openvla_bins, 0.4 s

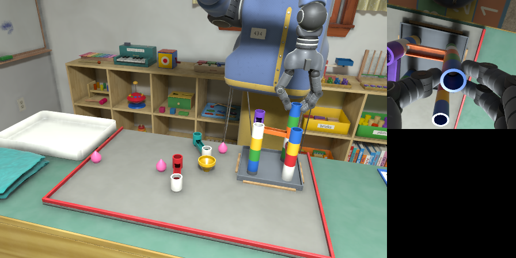R 329 -78 897, -1 90 43, 100 5 -8, 23, tips 0 -23 176, 15 22 178, -15 22 178. Base. Camera 548, 3 -90 -44

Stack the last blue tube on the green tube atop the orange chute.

128 127 128 128 128 128 63 128 120 128 128 138 128 128 137 128 128 128 128
